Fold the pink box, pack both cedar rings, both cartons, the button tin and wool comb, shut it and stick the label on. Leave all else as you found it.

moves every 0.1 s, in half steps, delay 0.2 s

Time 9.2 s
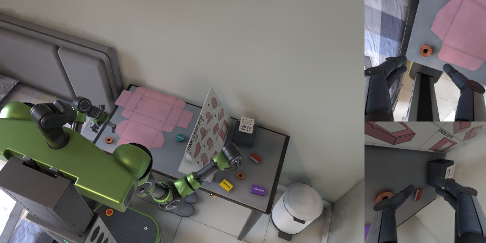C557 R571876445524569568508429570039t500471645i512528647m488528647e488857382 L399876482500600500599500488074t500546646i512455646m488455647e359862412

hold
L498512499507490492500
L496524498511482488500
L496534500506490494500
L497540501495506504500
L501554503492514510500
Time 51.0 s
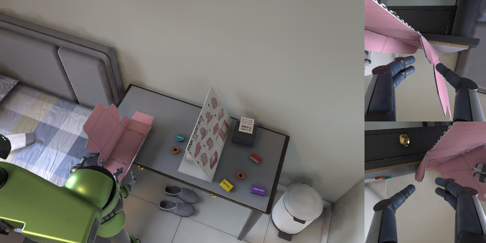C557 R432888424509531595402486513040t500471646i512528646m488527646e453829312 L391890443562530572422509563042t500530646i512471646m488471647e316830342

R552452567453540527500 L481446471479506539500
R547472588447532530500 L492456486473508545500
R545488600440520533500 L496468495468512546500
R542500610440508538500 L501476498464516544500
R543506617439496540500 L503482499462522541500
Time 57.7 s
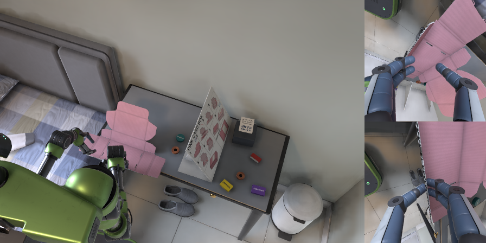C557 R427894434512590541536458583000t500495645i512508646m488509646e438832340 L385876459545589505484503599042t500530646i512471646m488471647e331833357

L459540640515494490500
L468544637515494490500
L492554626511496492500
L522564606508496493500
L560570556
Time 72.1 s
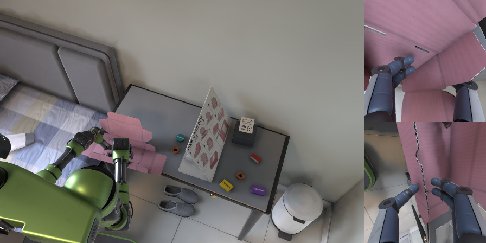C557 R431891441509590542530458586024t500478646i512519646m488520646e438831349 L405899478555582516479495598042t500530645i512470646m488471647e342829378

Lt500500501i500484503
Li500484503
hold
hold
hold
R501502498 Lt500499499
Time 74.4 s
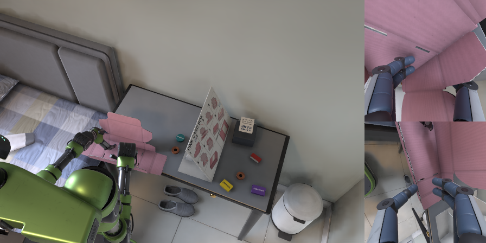C557 R440876436502585552538451578028t500477646i512522647m488522647e439833336 L405899478555582516479495598042t500530645i512471646m488471647e342829378

R619542586496496532500
R607546588491492534500
R571554583489492528500
R531562572492492518500 Lt500499499
R496568557495496509500
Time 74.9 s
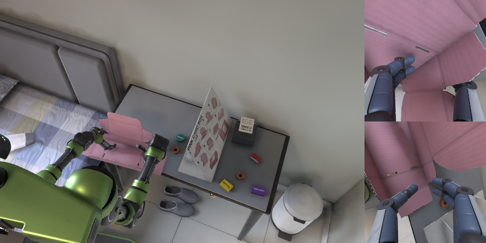C557 R463882453484583554548458577028t500477646i512522647m488522647e448829356 L405899478555582516479495598042t500530646i512471646m488471647e342829378

R476566539
R467552507 Li500485504
R463534475
R463514452
R459500441
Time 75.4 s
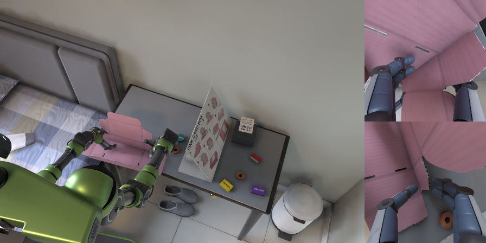C557 R465893464475583550548466580028t500477646i512522647m488522647e455823372 L405899478555582516479495598042t500530645i512471646m488471647e341829377

R452494446
R442494456i500497499 L495526493
R432494474
R428496490i500495499 Li500483503
R430498511
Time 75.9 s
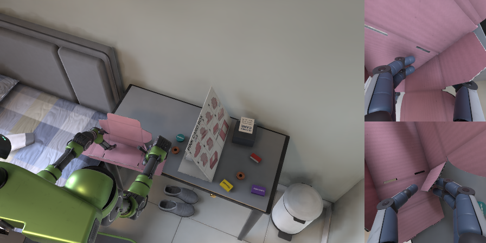C557 R456895454476583551549465580030t500477646i512525647m488522647e449828360 L405899478555582516479495598041t500530645i512471647m488471647e341829377

R436502529i500496499
R448504540
R461504542
R475504541
R487504536i500501501
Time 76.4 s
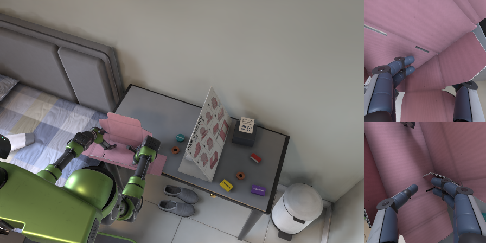C557 R443895456476583550548465580027t500477646i512520646m488522647e445829359 L405899478555582516479495598042t500530645i512470647m488471647e342829378

R493502526 Li500485503
Ri500502501
hold
Ri500503501
hold
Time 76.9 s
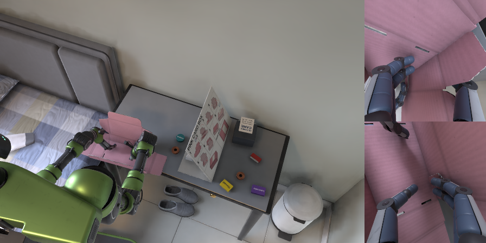C557 R439896462476583550548465580027t500477646i512520646m488522647e445827365 L405899478555582516480495598042t500530645i512470647m488471647e342829378

Ri500503500
Ri500504500
Li500486503
R500488491t500494500i500511500m500507500
R499470477i500512500m500506500
R503440458i500511500
R509412443i500507500
R524404424502500501500
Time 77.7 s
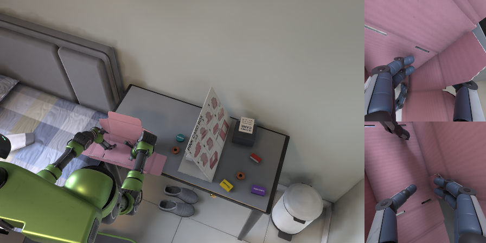C557 R439894461476583551548465580037t500473646i512527646m488526647e445827364 L405899478555582516480495598042t500530645i512470646m488471647e342829378

R540416403504500500500i500497501
R547450382513500498500i500495500
R543484364522498494500i500495500 Li500487504
R534518356523494492500i500497500
R525542356513486493500
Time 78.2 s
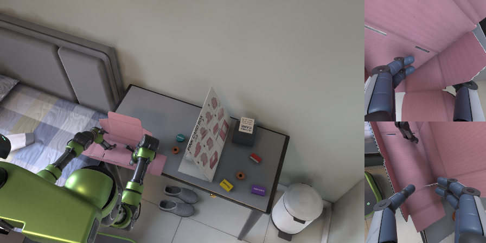C557 R444878446476582553549463579041t500471646i512531647m488528647e443832348 L405899478555582516480495598042t500530645i512470646m488471647e342829378

R517566370498480499500
R512588392485476506500 Lt500499500
R509600425479478509500 L495526493i500486503
R507600458475482512500
R508578498481488510500 Lt500499500
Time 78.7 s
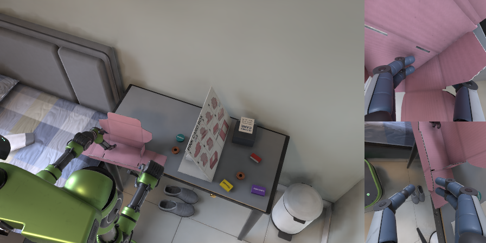C557 R450887419472578556540457581040t500471646i512528647m488528647e435832325 L405899478555582516479495598042t500530645i512471647m488471647e342829378

R511548534 Li500486503
R517520560
R518506574
R515500577
R508498580498500499500
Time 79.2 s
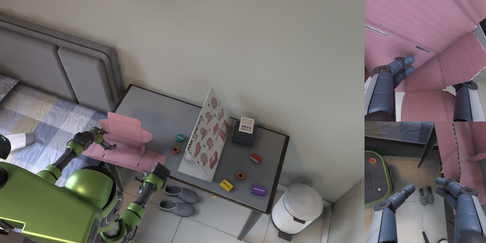C557 R451901417463582544535468588040t500471646i512528647m488528647e439833334 L405899478555582516479495598042t500530646i512471647m488471647e342829378

R494494577
R476490572
R458486555500500500500
R444478535i500502500
R433476518
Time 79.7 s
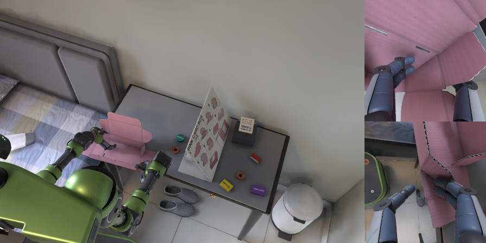C557 R452900433464582543535469588039t500471646i512526646m488528647e445831348 L405899478555582516479495598042t500530646i512471647m488471647e342829378

R427476508i500502500
R439482503i500502500
R461490501
R482496499
hold
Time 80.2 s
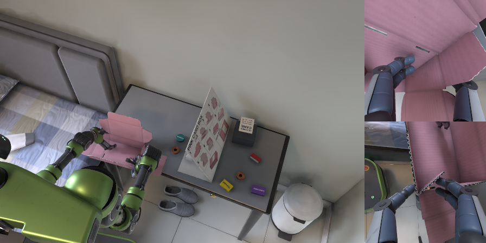C557 R441897438464582543535469588040t500471646i512528646m488528647e443832348 L405899478555582516479495598042t500530646i512471647m488471647e342829378

Ri500499500
Li500486502
R498500499t500506500i500501500m500495500
R494500499t500512500i500501500m500488500
R488500500t500501499i500499500m500499500
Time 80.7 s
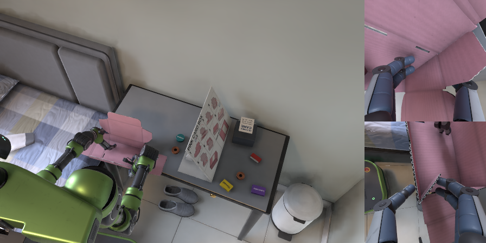C557 R438896438463582543535469588041t500471646i512529646m488528647e442832347 L405899478555582516479495598042t500530646i512471647m488471647e342829378

R484500500t500504498i500493499m500498499 Li500487503
R483500502t500511495i500486497m500494497
R487502499t500513495i500487497m500492497 Li500487504
R490500497t500508497i500493498m500495498
Rt500506498i500494499m500495499
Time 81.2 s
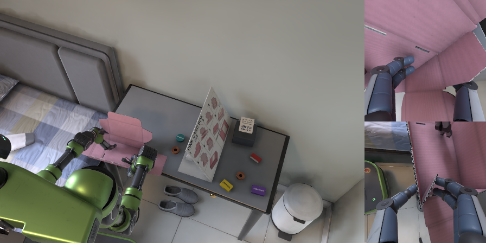C557 R436896438463582543535469588026t500479644i512525646m488521646e442832347 L405899478555582516479495598042t500530646i512470646m488471647e342829378

Rt500505500 Li500487504
Ri500495500
Rt500505499i500495499m500497500 Lt500498500i500487504
Rt500505498i500495499m500497500
Rt500505499
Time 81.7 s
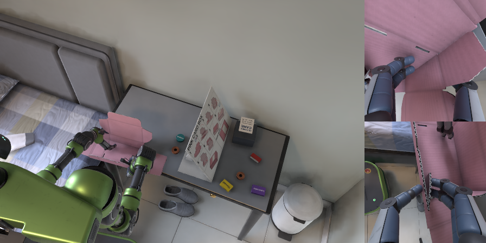C557 R435896438463582543535469588010t500487642i512517644m488513643e442832346 L405899478555582516479495598042t500530646i512471646m488471647e342829378

Rt500503500i500498500m500499501
hold
hold
Rt500501501i500499501m500501501 Lt500499499
Rt500500501 Li500487503
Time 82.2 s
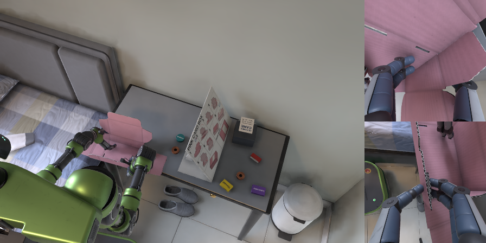C557 R435896438463582543535469588006t500489643i512514645m488511644e442832346 L405899478555582516479495598042t500530646i512471647m488471647e342829378

Rt500504498i500496499m500498499
Rt500509496i500492497m500494498 Lt500499500
Rt500507497i500494498m500495498
Rt500508497i500494498m500495499
Rt500510496i500491497m500494498
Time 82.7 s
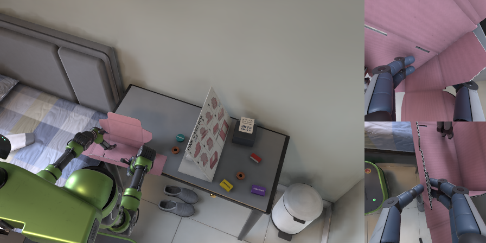C557 R435896438463582543535469588004t500490643i512513645m488510644e442832346 L405899478555582516480495598042t500530645i512471646m488471647e342829378

Rt500513494i500489496m500491497
Lt500499500
Rt500513494i500489496m500491496
Rm500491496
hold
L495522493503502504500
R496500500500504500500 L498514495503504504500
R494500499500508500500 L501508498503510504500
R489500496500514500500t500515493i500487495m500488495 L504508500503514504500
R485500494500516500500t500518491i500485493m500486493 L507508504503516504500
R485500494502516501500t500520489i500483492m500484492 L509508505504516505500
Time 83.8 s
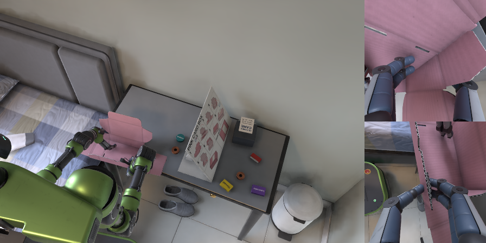C557 R434896438465582544537469587002t500491643i512512645m488508644e442832345 L405899478555582514482495598042t500530645i512470647m488471647e342829378

R488500498502512501500t500520490 L509508505505514503500i500489502
R491500500t500519490
Li500490502
hold
hold
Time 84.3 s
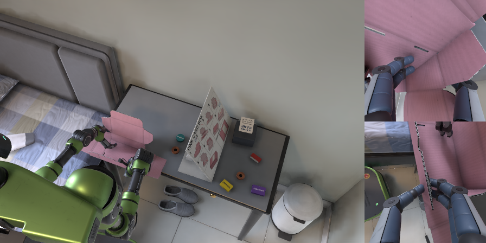C557 R433896437468582547545469584002t500491643i512512645m488508644e440832342 L407899479556582510490495599042t500530645i512469647m488471647e343828381

Li500491501
hold
L500514496
L500518496t500500501i500492502
L500520496
L498522495i500493502
hold
L498524495t500500499i500494502
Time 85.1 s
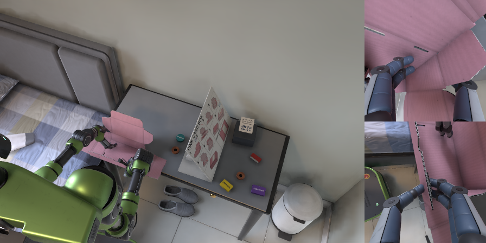C557 R432896436469582547545469584002t500491643i512512645m488508644e440832341 L407899479557582510491495599043t500530646i512469647m488471647e343828382

Rt500518491m500483491
Li500495503
hold
Lt500499500i500496503
Lt500498500i500498502m500501500
Lt500495499i500502500m500504499
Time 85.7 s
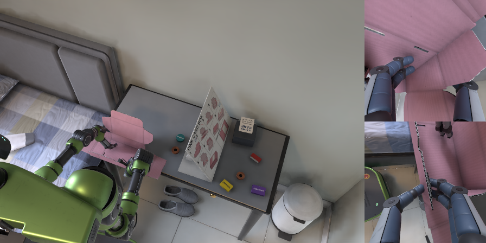C557 R432896436468582547545469584002t500491643i512512645m488508644e440832341 L407899479557582509491495599043t500531645i512469646m488471647e343828382

L498522495507500504500t500494499i500504500m500505499
L498520495513500501500
L497520494523502496500t500497500
L495520493526502494500t500498500i500503502m500500501
L495520493528502495500t500499500i500502502m500499501
L496520495527502497500t500499500m500498501
L495522497523502499500t500499500i500500503
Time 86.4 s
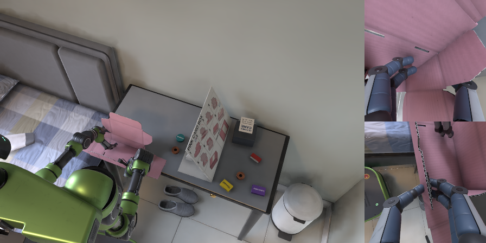C557 R432896436468582547545469584002t500491643i512512645m488508644e440832342 L407899479559579515490489599038t500528645i512470644m488476646e342829380

L494522499519502503500t500499500
L494522499m500499500
Li500497504
Lm500499500
Lt500498500
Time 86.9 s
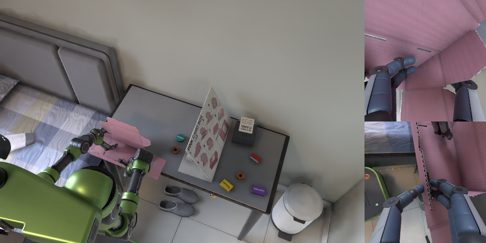C557 R432896437468582547545469584002t500491643i512512645m488508644e440832342 L408899478564574521489481598040t500530646i512473643m488474647e340830376

hold
Rm500482490
hold
L490524501t500497499
R500494504507500495500t500509497i500491497m500491496
R501484510520500488500t500501500i500499500m500500501 L492526502
R502476513536500481500t500499500i500502500m500502500 Lt500496499
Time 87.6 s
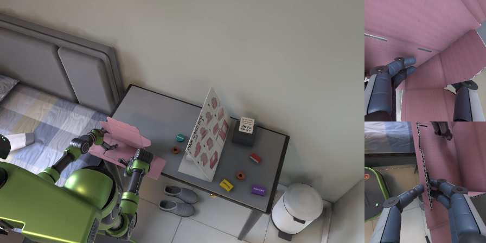C557 R432896437468582547545469584002t500491643i512512645m488508644e440832342 L408899478564574521489481598041t500532646i512474643m488473647e340830376

R501472510548500474500t500498499i500503499m500503499 Lt500495499i500497504m500501499
R501476503555500471500t500499499i500503500m500504500 Lt500493499i500498504m500502499
R497482496555500471500t500494499i500508500m500510501 Lm500502499
R500488496545500477500t500486501i500512501m500517502 Li500499504m500502500
R500494500529500484500t500485501m500518502
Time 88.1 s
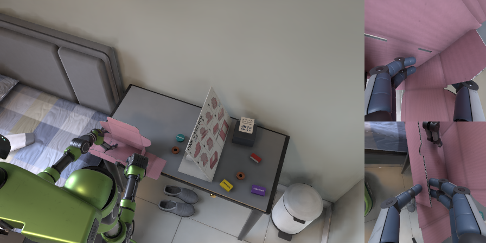C557 R433893438477575562541450576010t500485644i512515645m488510644e438833331 L408899478564574521489481598041t500532646i512474642m488474646e341830377

Rt500486501 L490528501i500498504
Rt500493500m500504500 Lt500494499m500499500
Rt500500501m500499500 Lt500495499
Rt500504500 Lt500496499i500497504
Lm500499500
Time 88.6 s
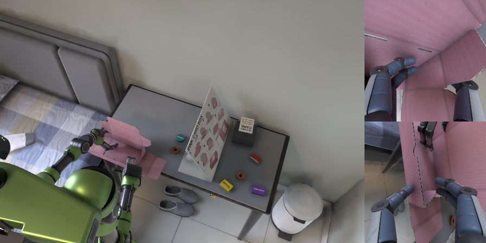C557 R433890439486560579533428561044t500467645i512527646m488530646e437832321 L408899478564574521489481598039t500531646i512474642m488476646e341830377

Rt500503500
Rt500503500i500501500 Lt500494499i500498504m500501500
Rt500503500 Lt500493499i500499504
Rt500504500
hold
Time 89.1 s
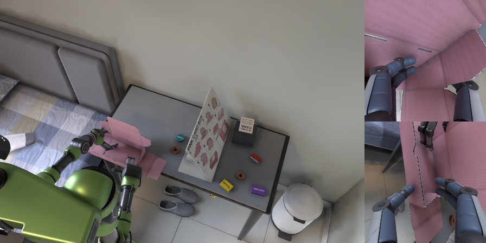C557 R433891438486560579533428561041t500469646i512527646m488528646e437832321 L408899478564574521489481598040t500532645i512474642m488475646e341830377

Rt500494500i500508500m500508500 Lt500494499i500498504
Rt500491499i500509500m500509500 Lt500495499m500499500
Rt500490499
Rt500495500 Lt500496499
Rt500499500 Li500498504
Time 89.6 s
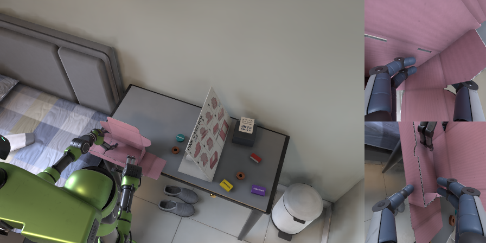C557 R433890439486560579533428561050t500466646i512533646m488533646e437832321 L408899479564574522489481598039t500531645i512473642m488476646e341830377

hold
R499496490 Lt500495499
R495490472 Lt500494499i500499504m500501500
R493482442500498496500
R495476410500492484500
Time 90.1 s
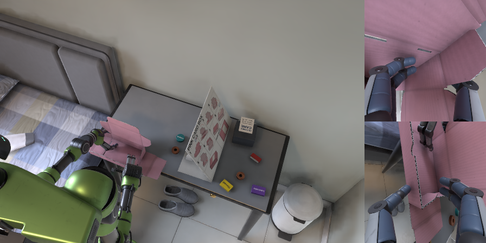C557 R433890438486560579533428561057t500462645i512536646m488536646e437832321 L408899479564574522489480597040t500531645i512473642m488475646e341830377

R504480397500488468500
R517494407499482452500
R532508426499480440500 Lt500495499
R546516445500480434500 Li500498504m500499500
R556520456500480429500
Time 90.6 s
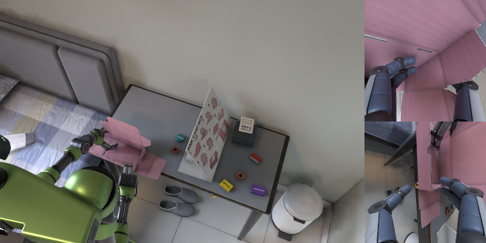C557 R433887422490562578519424563057t500462645i512537646m488536646e437828305 L408899479563574522489480597039t500531645i512473642m488476646e341830377

R563520464500480429500
R568518469500480429500
R571516475501480428500 L488528500
R569516479501480428500 Li500499504m500501500
R570516481500478429500
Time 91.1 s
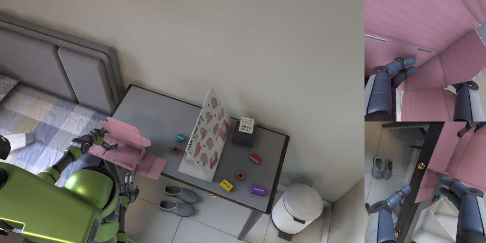C557 R444891413508562578473426562057t500462645i512537646m488536646e442825297 L408899479563574522489480597039t500531645i512473642m488475646e341830377

R566518484498478428500
R565520486497476430500
R560526487496476429500
R555534487493474430500
R550548491489474432500
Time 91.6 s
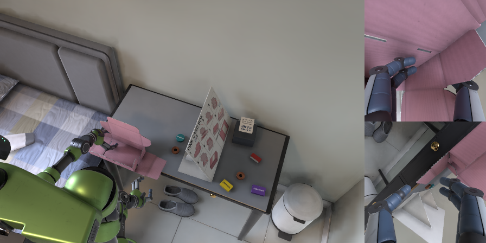C557 R458893409524554580433450554057t500462645i512537646m488536646e445824294 L408899479564574522489480597039t500531645i512473642m488476646e341830377

R551568499487474440500 Li500498504m500499500
R548578513488478452500
R538580530491486470500 Lt500496500
R528564536494494485500
R516540529 Lt500495499
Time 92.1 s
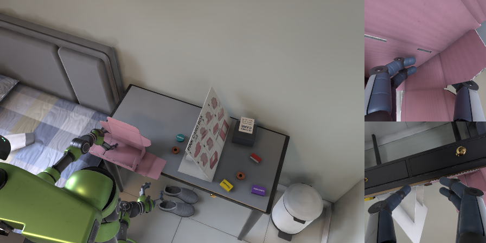C557 R469903408532547583410488541057t500462645i512537646m488536646e442826299 L408899479564574522489480597039t500531645i512473642m488475646e341830377

Lt500495499
hold
L489528499
Lt500496499
hold
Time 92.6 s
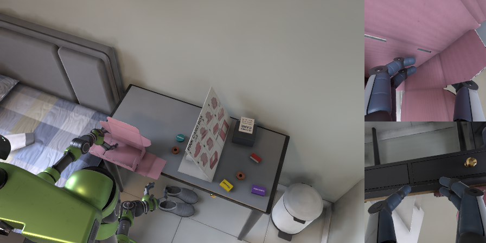C557 R473911412532546582408494539057t500462645i512537646m488536646e439829307 L408899479564574522489480597039t500531645i512473642m488475646e341830377

hold
hold
R499502502
Lt500495499
R498502504 Li500499504
Lm500501500
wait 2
R508500518
R514500533
R516492541
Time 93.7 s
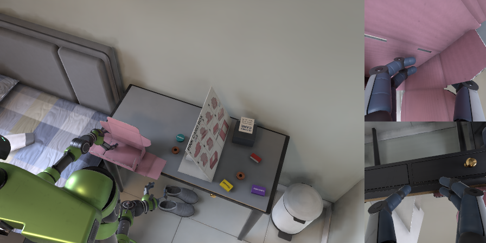C557 R473912412532547582408494539057t500462645i512537646m488536646e439829308 L408899479564574522489481597039t500531645i512473642m488476646e341830377

R515480538
R511464526
R506450517500500504500
R501450510498496517500
R498456508497492530500
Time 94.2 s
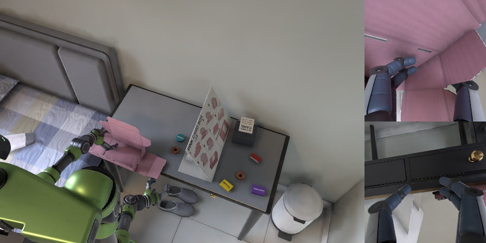C557 R475908419532547582408494539058t500462645i512537646m488537646e438830311 L408899479564574522489481598039t500531645i512474642m488476646e341830377

R495466509497490542500
R494472511496488548500
R493474512494484547500
R494478515493478546500
R494480515492474544500
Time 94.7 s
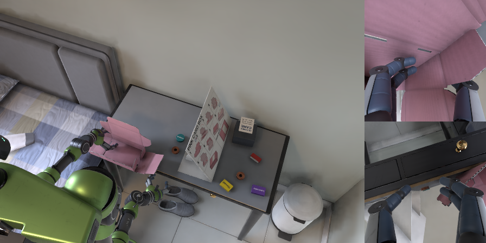C557 R474901420516555582410474535058t500462645i512537646m488537646e433828305 L408899479564574522489481598039t500531645i512474642m488476646e341830377

R495482518493472542500
R493482517491470541500
R493484517491470541500m500501500
R490484518489468540500m500501501
R488486518489466537500
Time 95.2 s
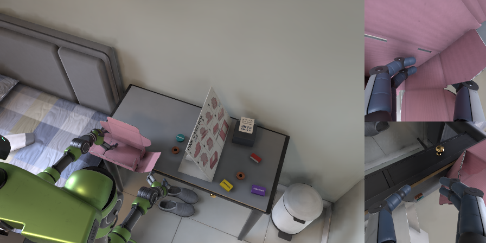C557 R472898422488560579415452523057t500462645i512537646m488536646e426829310 L408899479564574522489481598039t500531645i512474642m488476646e341830377

R485484519487462536500
R482484520486460533500m500501500
R482482520484460532500m500502500
R482484520483460532500
R484484521483462532500
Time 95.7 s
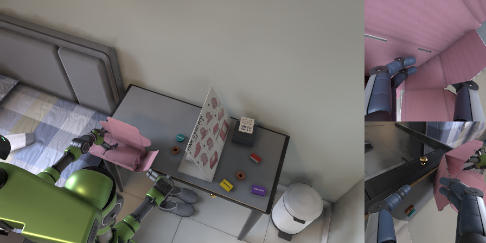C557 R469895426452558566428431508057t500462645i512537646m488536647e430832322 L408899479564574522489481598039t500531645i512474642m488476646e341830377

R482486524484462530500
R479484530482462529500
R476484539481464526500m500502499
R474478556483482518500
R472476567489502508500
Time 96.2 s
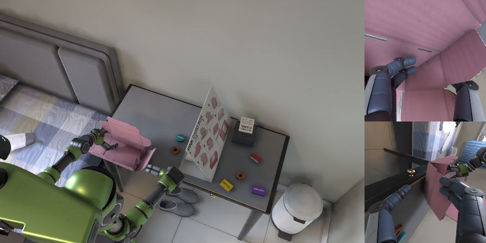C557 R464891429426551543443418500058t500462645i512537646m488537647e442833337 L408899479564574522489481598039t500531645i512474642m488476646e341830377

R477480554495512502500
R484488532
hold
L489526499
hold
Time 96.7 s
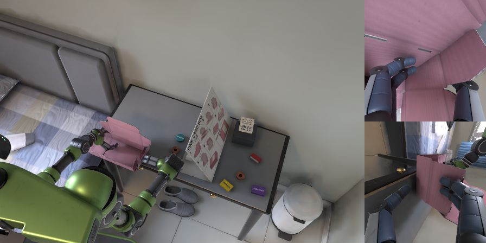C557 R460888439423550540447415504058t500462645i512537646m488537646e447831346 L408899479564574522489481598039t500531645i512474642m488476646e341830377

Rm500502501
hold
R491498504499508497500
R475496512499520493500
R458494518500532488500
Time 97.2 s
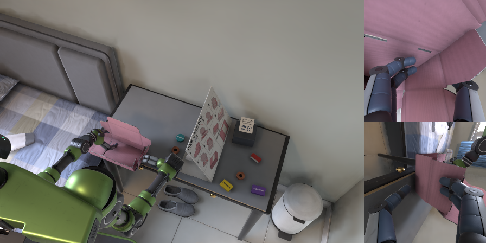C557 R460888439423550540447415504058t500462645i512537646m488538647e447831346 L408899479564574522489481598039t500531645i512474642m488476646e341830377

R446492523499540486500m500501500
R439496523501542487500
R432502524500540488500m500499500
R432512524499532486500 L488528500
R438518525493518480500i500505502 Lt500494499
